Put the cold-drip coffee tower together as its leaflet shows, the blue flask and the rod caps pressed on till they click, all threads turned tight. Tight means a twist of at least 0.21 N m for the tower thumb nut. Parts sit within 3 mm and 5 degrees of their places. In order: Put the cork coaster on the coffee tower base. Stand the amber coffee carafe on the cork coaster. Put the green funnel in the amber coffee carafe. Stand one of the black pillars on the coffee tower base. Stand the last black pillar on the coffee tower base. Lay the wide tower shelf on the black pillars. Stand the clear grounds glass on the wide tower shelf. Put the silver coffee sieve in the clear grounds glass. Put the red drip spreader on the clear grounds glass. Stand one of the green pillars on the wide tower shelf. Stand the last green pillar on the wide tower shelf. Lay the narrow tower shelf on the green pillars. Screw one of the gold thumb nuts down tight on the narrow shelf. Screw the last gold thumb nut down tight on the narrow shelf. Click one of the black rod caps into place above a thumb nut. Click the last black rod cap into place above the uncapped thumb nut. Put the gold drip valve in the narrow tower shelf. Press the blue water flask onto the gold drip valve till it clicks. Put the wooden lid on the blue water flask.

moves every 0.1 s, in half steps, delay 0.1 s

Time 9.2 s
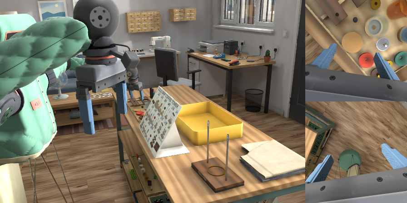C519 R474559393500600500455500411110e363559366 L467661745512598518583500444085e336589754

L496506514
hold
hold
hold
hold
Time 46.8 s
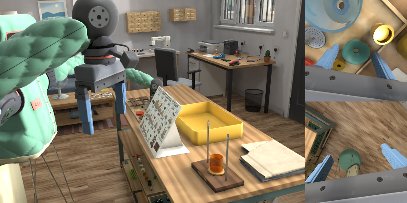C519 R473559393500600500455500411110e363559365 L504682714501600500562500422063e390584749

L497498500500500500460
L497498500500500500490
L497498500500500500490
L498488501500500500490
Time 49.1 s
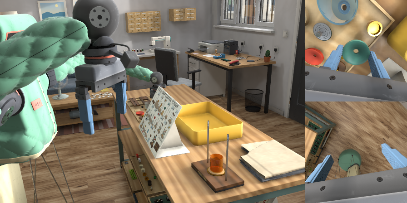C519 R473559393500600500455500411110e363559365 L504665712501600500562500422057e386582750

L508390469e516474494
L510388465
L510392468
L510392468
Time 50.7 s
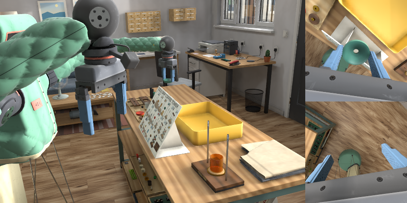C519 R473559392500600500455500411110e363559365 L523608656500600501569500428057e421561732

L533498396500494500500e583482437
L533498396500494500500e582484433
L533498393499496498500e583486427
L534498395499494498500e580488424
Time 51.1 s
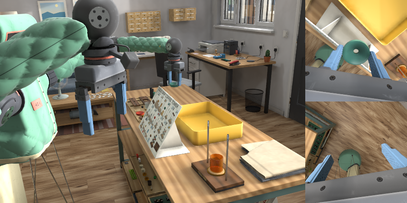C519 R473559392500600500455500411110e363559365 L530608632500600501572500431057e437557719

L532496399499494498500
L531496398499494498500
L531498398499494498500
L531498398500494500500e570492409
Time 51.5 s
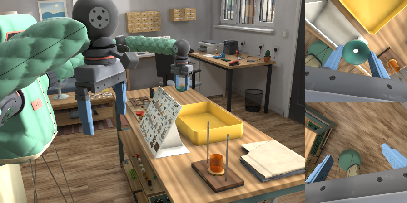C519 R473559392500600500455500411110e362559365 L538608610500600501575500434057e452555703

L533498396500496500500e566488405
L533496393499496498500
L533498396499494498500
L531500398499494498500
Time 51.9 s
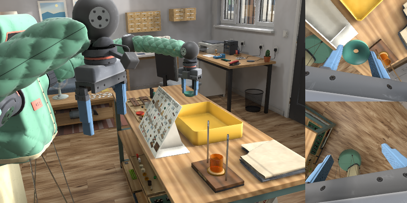C519 R473560392500600500455500411110e362559365 L546608586500600500578500437057e464552684

L533506396499494498500
L531512398499494498500
L531518398500494500500e546512385
L531520398500494497500e544510379
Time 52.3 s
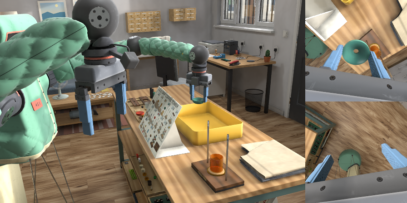C519 R473559392500600500455500411110e362559365 L553611564499600500581501441057e474554664

L533522396500496497500
L531524400499496498500
L529532404
L528544413
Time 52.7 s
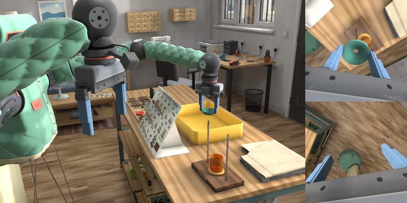C519 R473559392500600500455500411110e362559365 L561617541500600500583500444057e481557640

L519570436
L512592458
L506604476
L504602486
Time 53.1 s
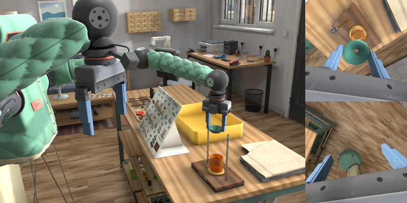C519 R473559392500600500455500411110e363559365 L564636530500600500582500443057e484568628

L501590492
L500570494
L500550497
L497534500e503528469
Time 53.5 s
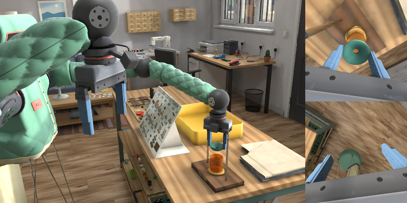C519 R473559392500600500455500411110e362559365 L565653528500600500582500443057e484577625

L498520501e503518469
L498514501
L498508501
hold
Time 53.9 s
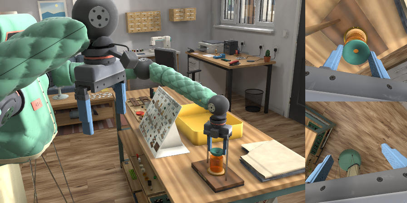C519 R473559392500600500455500411110e362559365 L565657527500600500582500443057e485579624

hold
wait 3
L495496504
hold
hold
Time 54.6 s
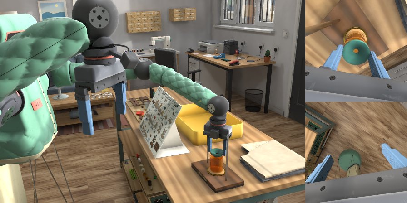C519 R473559392500600500455500411110e362559365 L565657528500600500582500443057e484578625

hold
L497502503
L497508503
L497510503
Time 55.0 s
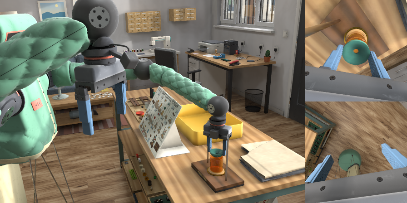C519 R473559392500600500455500411110e362559365 L565658528500600500582500443057e484579625

L498508501
L498506501
L497506503
L497508503
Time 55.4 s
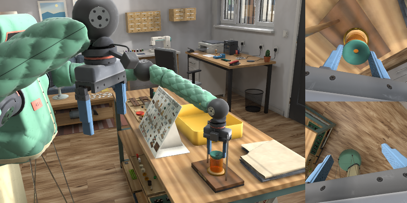C519 R473559392500600500455500411110e362559365 L565660528500600500582500443057e485580624

L498508501
L498502501
hold
hold
L497498503500500500512
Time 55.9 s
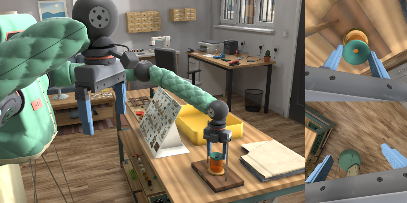C519 R473559392500600500455500411110e362559365 L565662528500600500582500443057e485581624

hold
hold
hold
hold
hold
